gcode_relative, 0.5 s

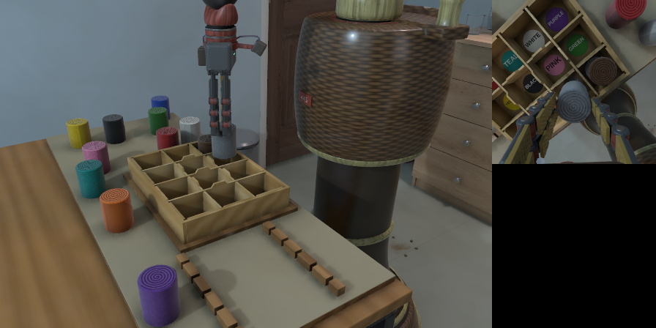R 446 54 917, 0 -1 -100, -49 -87 0, 54. Base. Camera 757 877 1257, -36 -81 -45, -91 41 0

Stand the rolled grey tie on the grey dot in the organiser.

G91 G1 X0.2 Y0.0 Z-49.1 A0.0 B0.0 C0.0 S49.8
